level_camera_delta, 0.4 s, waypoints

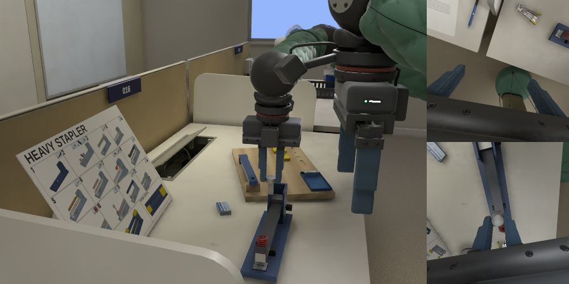R 117 319 789, 2 100 3, 97 -1 -26, 20. L 165 190 454, 0 100 0, 16 0 99, 110. Camera 500, 0 30 95, 100 0 0

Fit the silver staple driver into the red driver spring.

R478529428499503501480 L500500500500500500500
